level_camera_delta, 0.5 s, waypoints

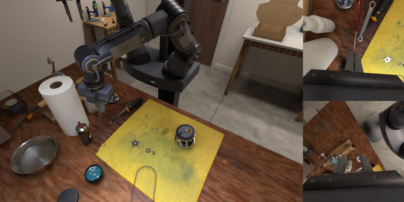R -333 242 790, 0 100 0, 90 0 44, 36. L -200 478 461, -5 100 5, 96 7 -28, 2. Base. Camera 594, 0 69 73, 100 0 0

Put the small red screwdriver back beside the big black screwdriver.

R500500499500501500500 L497590494494507494499 B500500500
